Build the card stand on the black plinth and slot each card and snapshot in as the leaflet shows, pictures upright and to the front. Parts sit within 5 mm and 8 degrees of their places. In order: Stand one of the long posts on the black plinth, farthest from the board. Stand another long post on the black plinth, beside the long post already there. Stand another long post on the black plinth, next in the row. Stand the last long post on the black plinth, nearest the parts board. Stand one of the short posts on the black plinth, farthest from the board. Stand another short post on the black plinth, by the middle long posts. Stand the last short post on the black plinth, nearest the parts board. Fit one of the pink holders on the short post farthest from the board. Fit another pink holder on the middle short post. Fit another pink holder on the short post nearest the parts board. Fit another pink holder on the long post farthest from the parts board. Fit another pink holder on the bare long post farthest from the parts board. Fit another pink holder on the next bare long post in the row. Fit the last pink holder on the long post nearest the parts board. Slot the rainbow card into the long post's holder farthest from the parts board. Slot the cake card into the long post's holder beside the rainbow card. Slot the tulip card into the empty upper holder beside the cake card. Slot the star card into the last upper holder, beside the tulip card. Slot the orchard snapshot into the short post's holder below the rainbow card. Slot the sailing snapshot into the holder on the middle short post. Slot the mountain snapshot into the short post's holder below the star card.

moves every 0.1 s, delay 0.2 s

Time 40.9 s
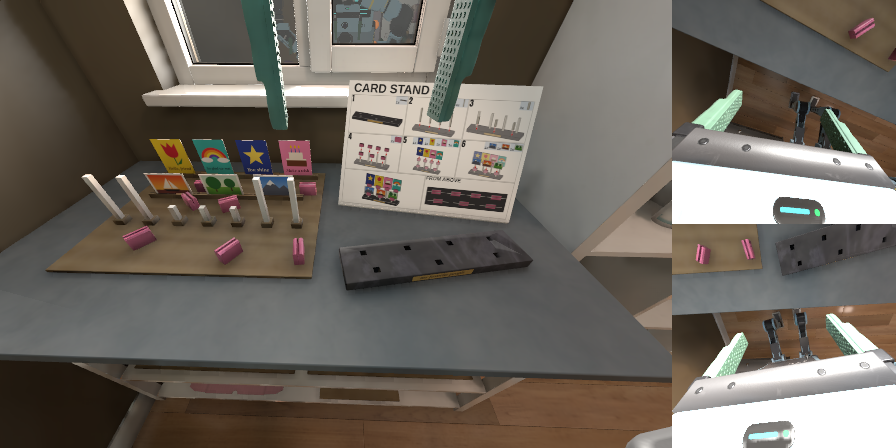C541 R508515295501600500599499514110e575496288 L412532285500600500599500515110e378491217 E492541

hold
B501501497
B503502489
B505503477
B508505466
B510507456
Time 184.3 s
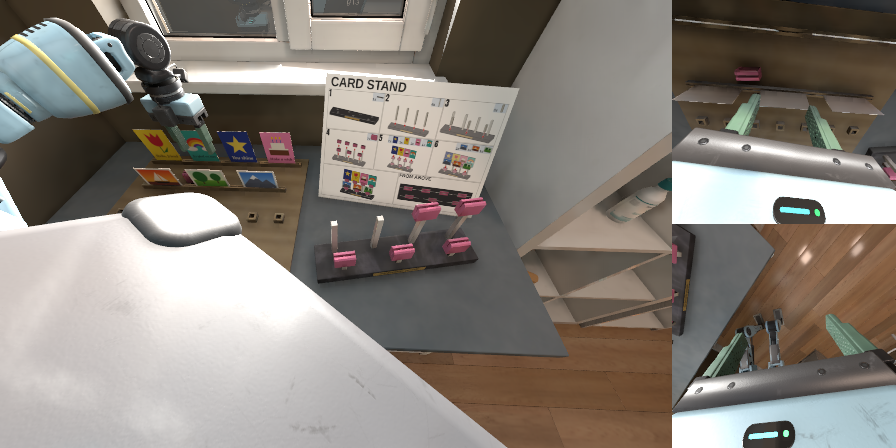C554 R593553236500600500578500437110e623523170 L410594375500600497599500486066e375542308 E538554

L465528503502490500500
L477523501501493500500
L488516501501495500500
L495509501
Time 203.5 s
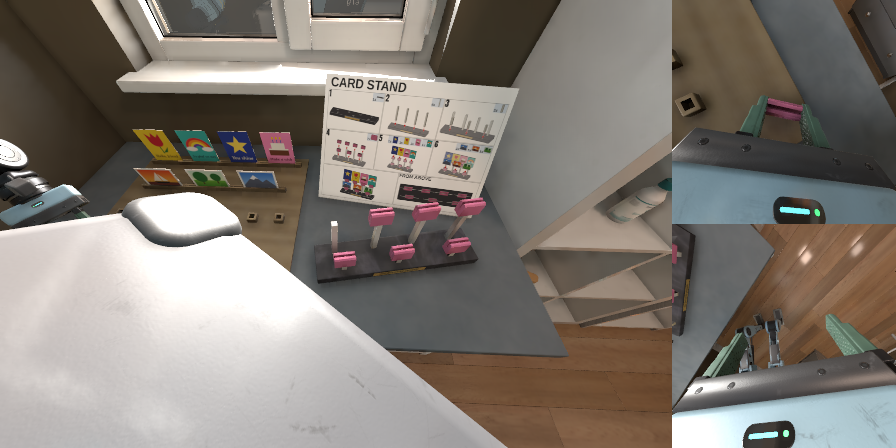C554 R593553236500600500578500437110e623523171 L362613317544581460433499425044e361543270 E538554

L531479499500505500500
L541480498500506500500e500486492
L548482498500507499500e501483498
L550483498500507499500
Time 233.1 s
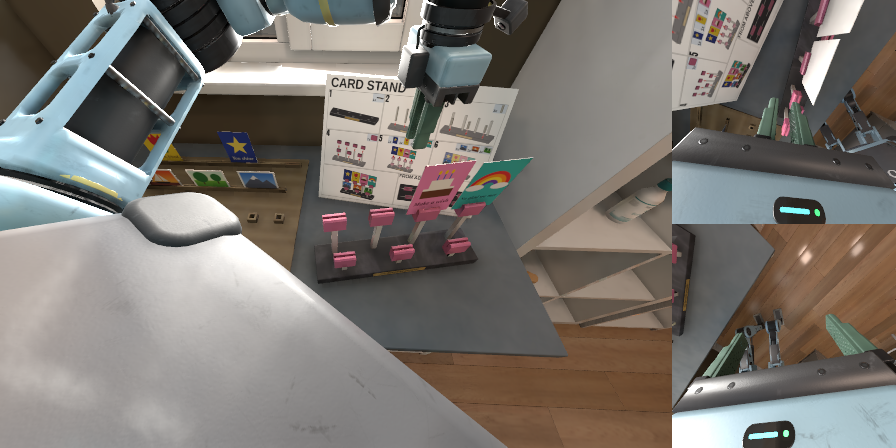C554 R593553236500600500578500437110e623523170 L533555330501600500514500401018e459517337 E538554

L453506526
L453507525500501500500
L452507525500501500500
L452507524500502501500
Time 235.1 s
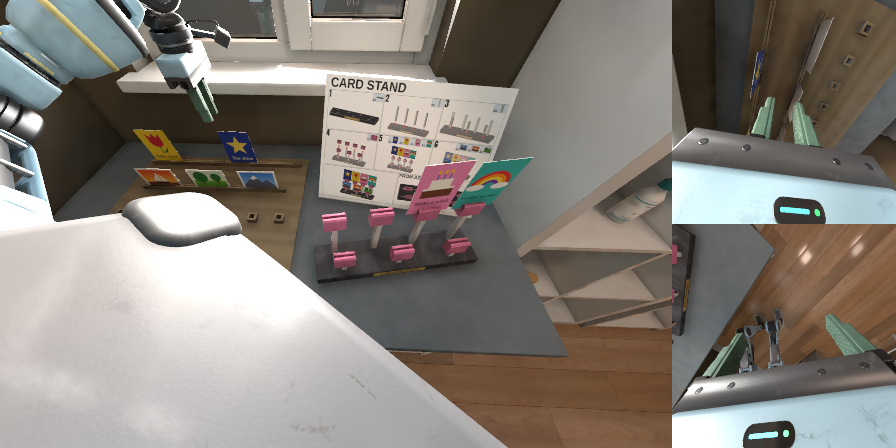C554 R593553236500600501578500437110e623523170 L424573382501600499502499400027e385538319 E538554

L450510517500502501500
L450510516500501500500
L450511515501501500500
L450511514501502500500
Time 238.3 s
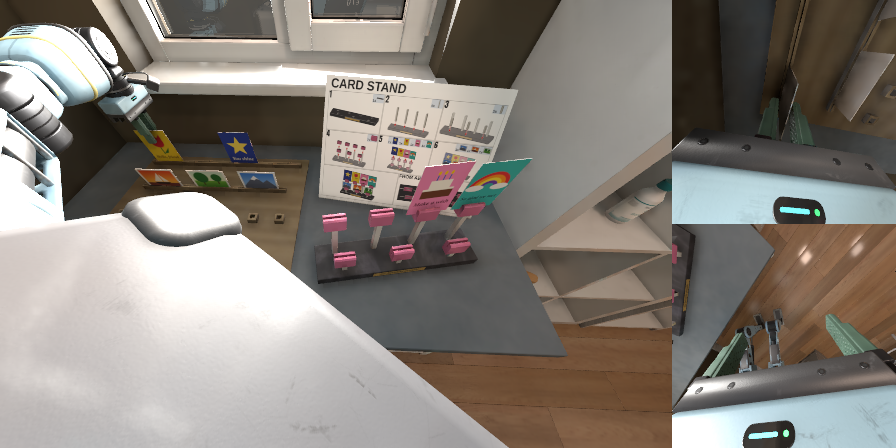C554 R593553236500600500578500437110e623523171 L371598398500600500496500400010e390541323 E538554

hold
hold
L500492500
L501484500
L504480498
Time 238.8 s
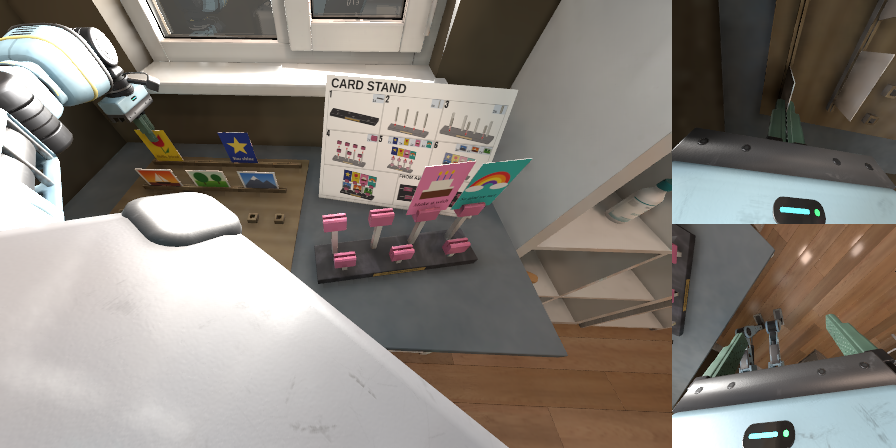C554 R593553236500600500578500437110e623523170 L371597398500600500496500400000e390541323 E538554

L508480495
L518481490
L528484485500499500500
L537485481
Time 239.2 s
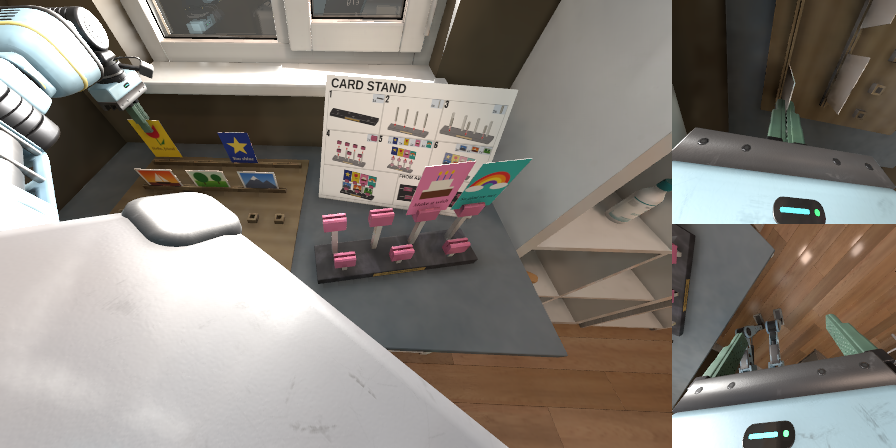C554 R593553236500600500578500437110e623523171 L374589397500600500496500400000e388539322 E538554

L543485477499498500500
L546486476e487504486
L547488476499498499500e491504490
L547488476e494503494
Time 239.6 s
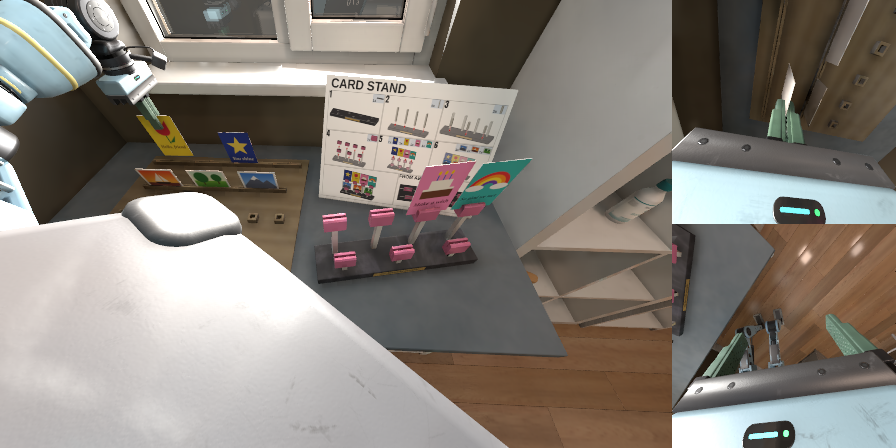C554 R593553236500600500578500437110e623523171 L391582388499600500498500400000e379540313 E538554

L547488475499499499500e497500497
L547489475499499500500e499500500
L548490476499498500500e502499504
L548490476e504498507
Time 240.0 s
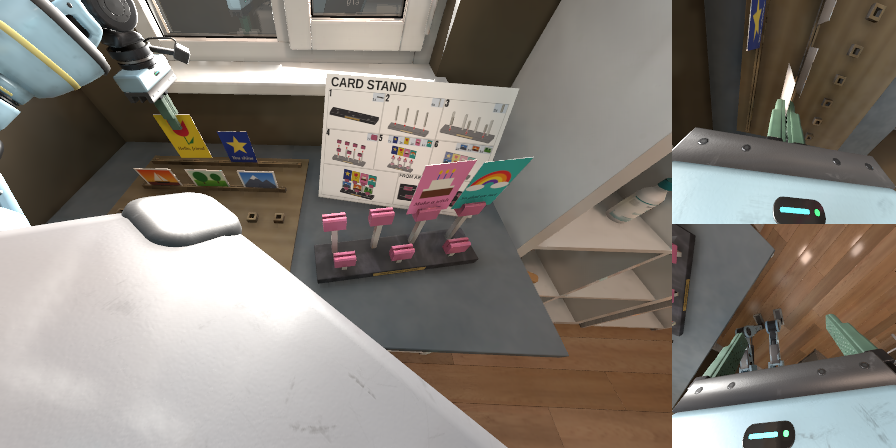C554 R593553236500600500578500437110e623523171 L413576376500600501500501400000e377540310 E538554

L548490476499499499500e508497510
L548490476499498499500
L548490475
L548490475499499500500
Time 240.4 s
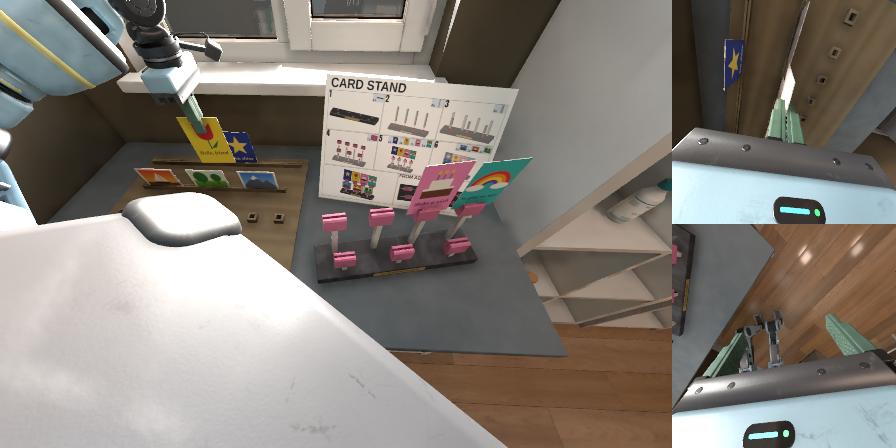C554 R593553236500600500578500437110e623523171 L434571365500600501503501400000e380539313 E538554

L548490476499498500500
L547490476
L547490476500499500500e524489520
L547490476500499500500e527486520
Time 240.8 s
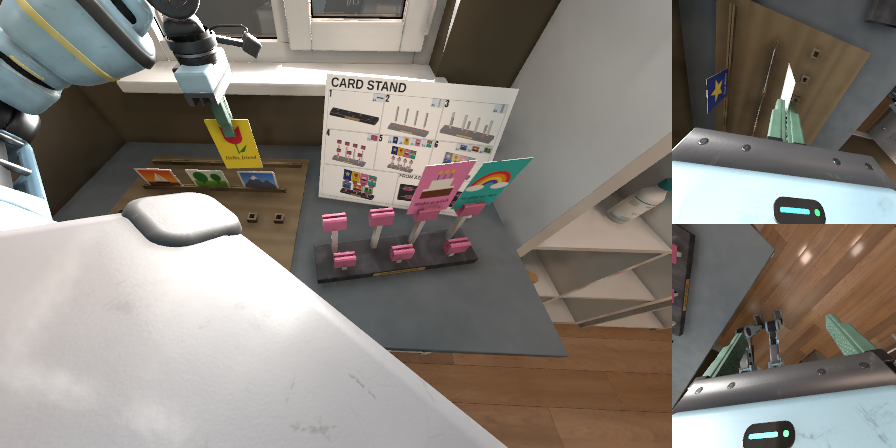C554 R593553236500600500578500437110e623523171 L452568355500600500505500400000e386537319 E538554

L548490476500498499500e531486521
L547491476e533487520
L547491476499499500500
L547491476499498500500
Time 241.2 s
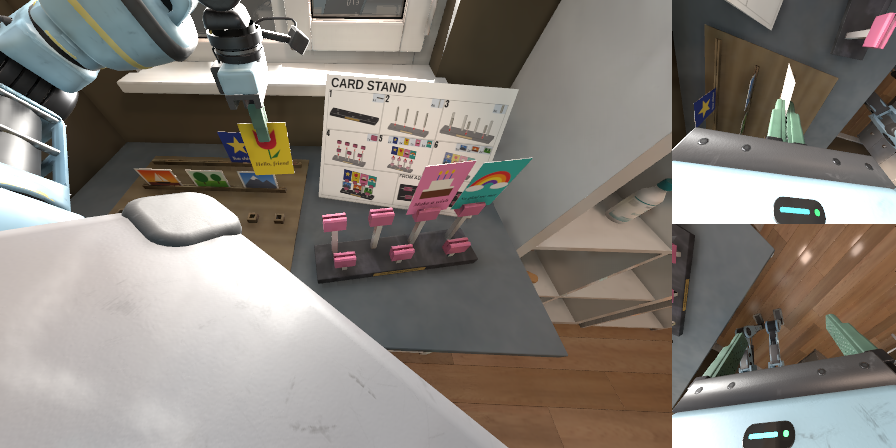C554 R593553236500600500578500437110e623523171 L475563343500600501508501400000e401530331 E538554

L547491476
L547491476500499500500
L547492476500499500500e547484510
L547492476500498499500e547483506
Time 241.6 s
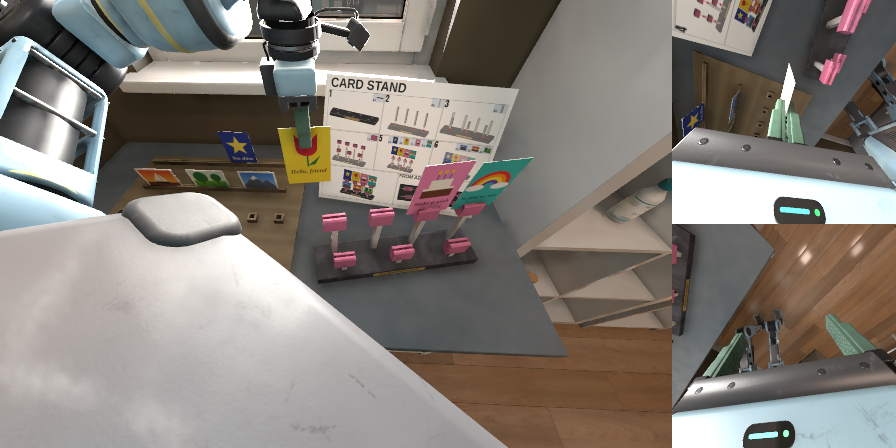C554 R593553236501600500578500437110e623523171 L495559332499600500510500400000e421525338 E538554

L547493476e547484503
L545495477500499499500
L541497479500499500500
L530500484500499500500
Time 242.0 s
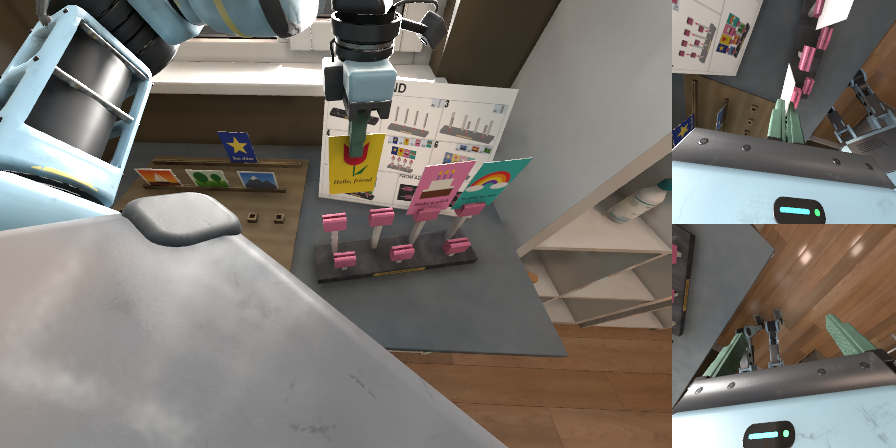C554 R593553236501600500578500437110e623523171 L513557322500600500512500401000e437519340 E538554

L519503490
L509504495
L504502498
hold
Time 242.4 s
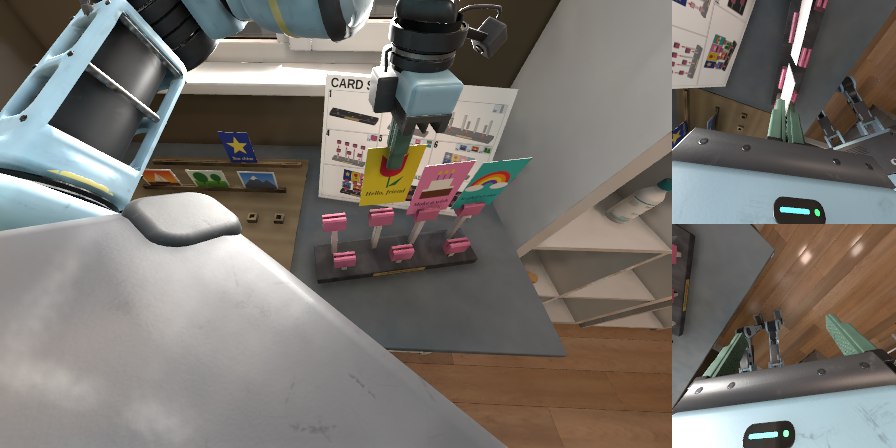C554 R593553236500600500578500437110e623523171 L525557316500600500513500401000e452517339 E538554

hold
hold
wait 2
L499506501500500499500
L498511501
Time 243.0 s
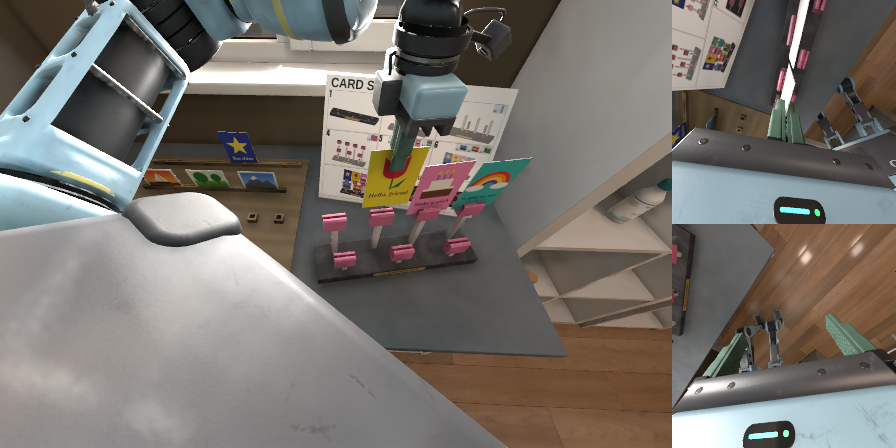C554 R593553236500600500578500437110e623523171 L525557316500600500513500401000e453517339 E538554

L499511500500500499500
L500508499
L500507500
L500507501
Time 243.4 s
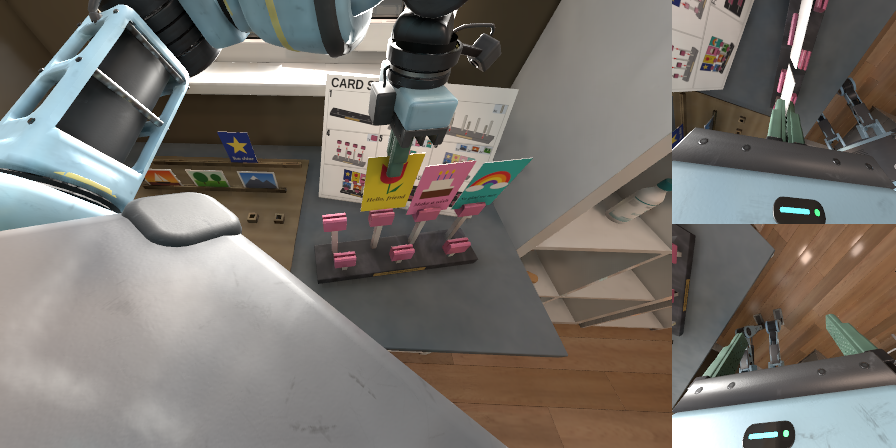C554 R593553236500600500578500437110e623523170 L525561316501600500513500401000e451519339 E538554

L500507500
L500508500
L500508500
L500507500
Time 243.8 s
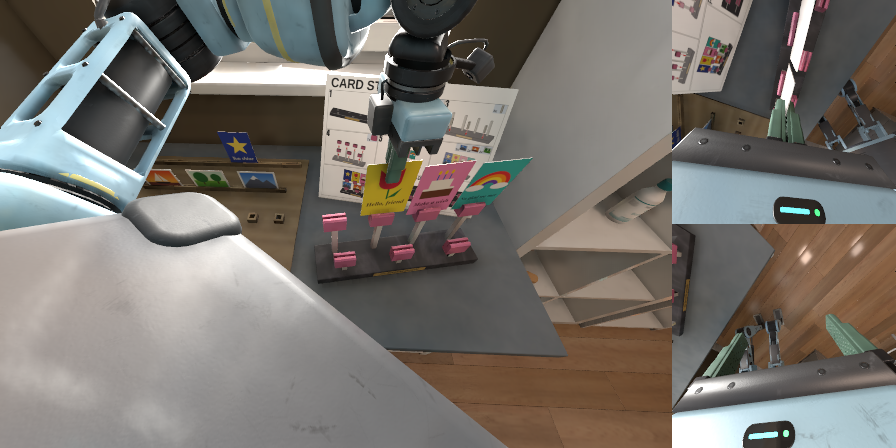C554 R593553236500600500578500437110e623523171 L525564316502600500513500401000e451521340 E538554

hold
hold
hold
L500501500500500500517
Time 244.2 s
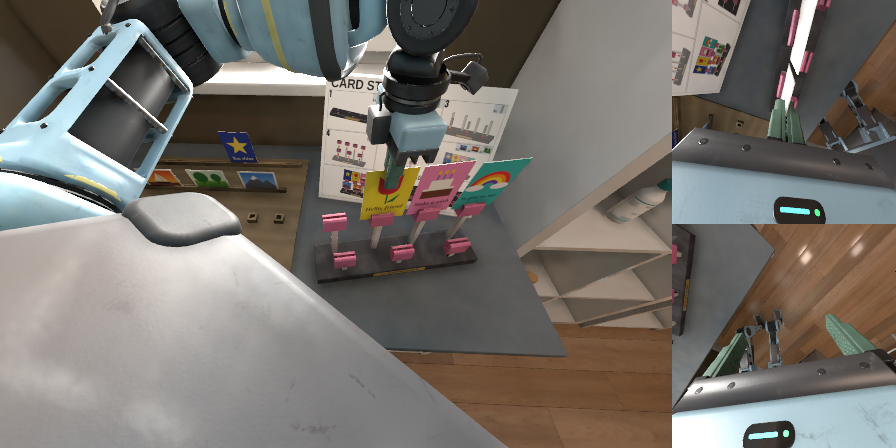C554 R593553236500600500578500437110e623523171 L525566316502600500513500401000e451522340 E538554

hold
L500500500
hold
hold
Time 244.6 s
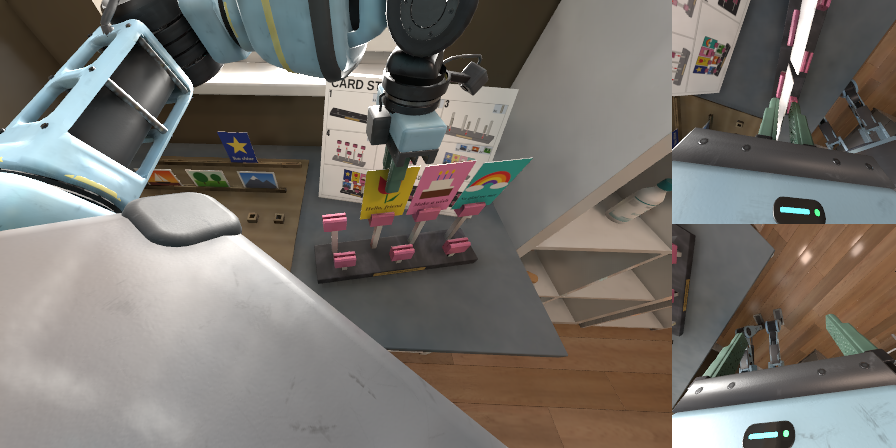C554 R593553236500600500578500437110e623523171 L525567316502600500513500401018e451522340 E538554

hold
L500493500e500492498
L500485500
L500477500
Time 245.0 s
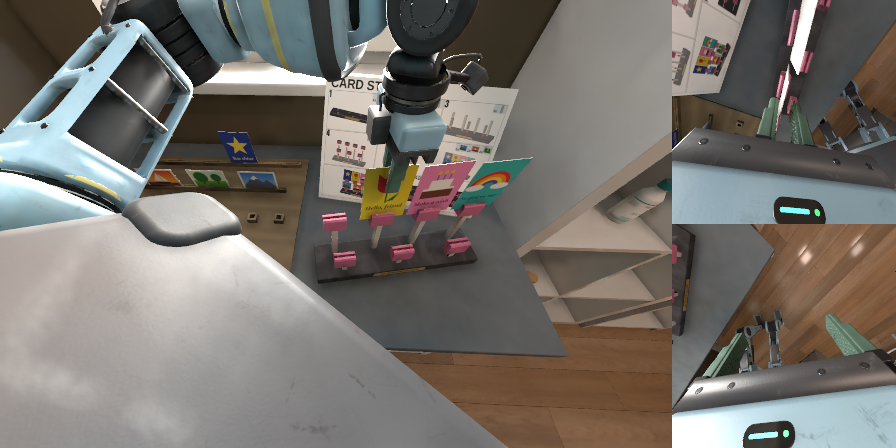C554 R593553236500600500578500437110e623523171 L525566316502600500513500401018e451522340 E538554

L498475500
L493480505
L486488511500501500500
L476495520
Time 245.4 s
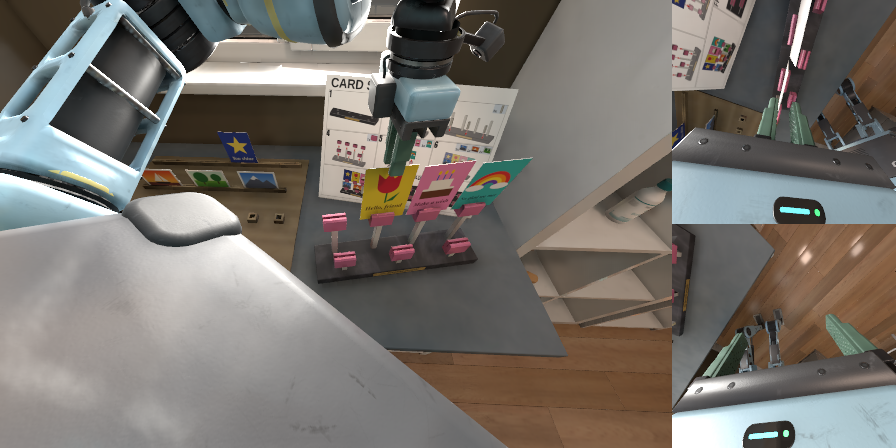C554 R593553236500600500578500437110e623523171 L524557316502600500513500401018e451517339 E538554

L468501527500502500500
L463506530e459509500
L461509531500502500500
L461510532500502501500
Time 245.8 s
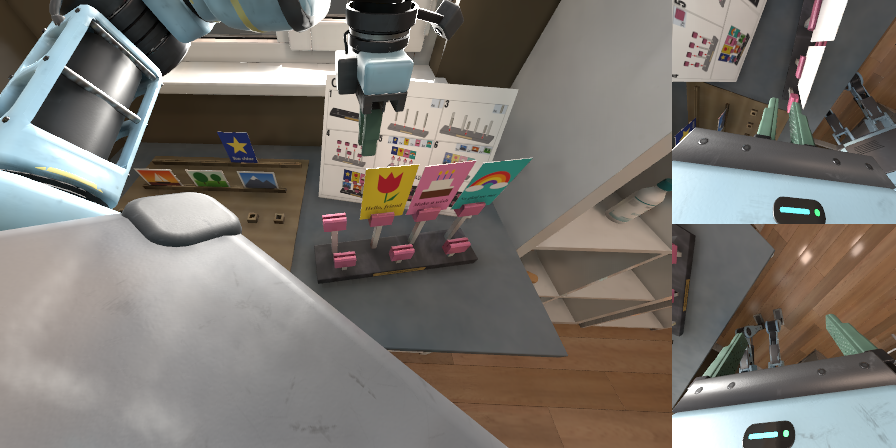C554 R593553236500600501578500437110e623523170 L513555326502600500511500401018e440519340 E538554

L462511532500502501503
L462511532500502501500
L461512531500502500500
L462512531500502500500e466510489
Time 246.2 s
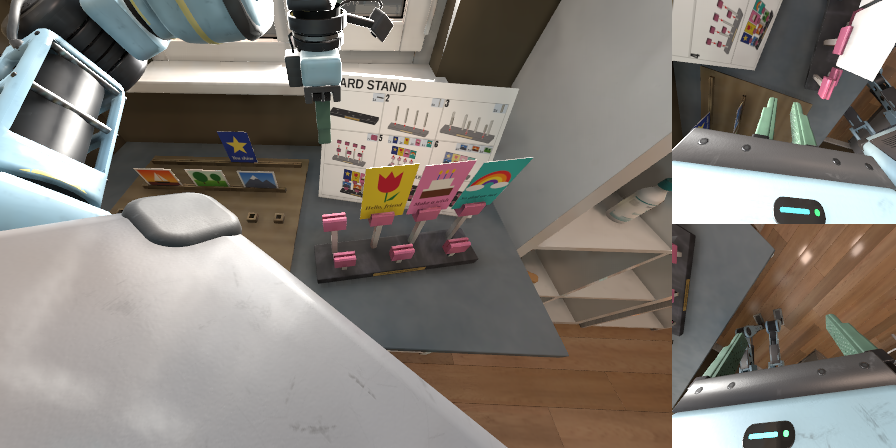C554 R593553236500600501578500437110e623523170 L494560342501600500507500400021e419526338 E538554

L462512531e471508489
L462512532500502500500e474510489
L462513531500502500504e477509489
L462513531501502501500e480509490
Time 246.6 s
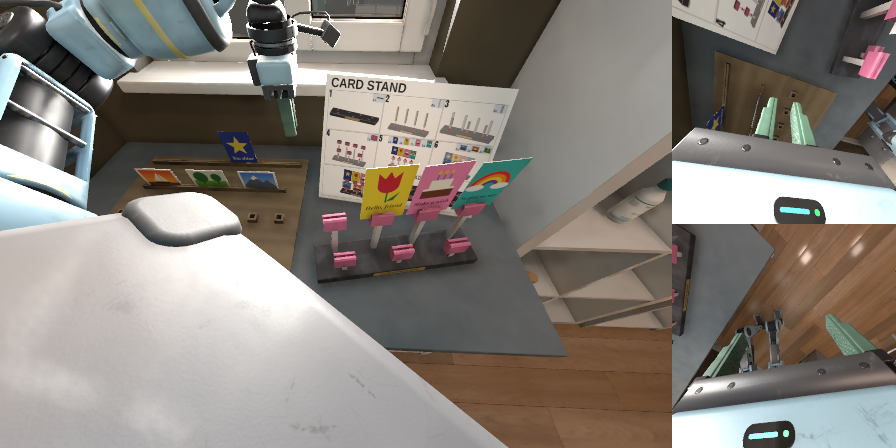C554 R593553236500600501578500437110e623523171 L480565354501600499505499400021e408530334 E538554

L463512531501502501500e483506490
L462513532
L462513532500501500500
L462514531500502500500
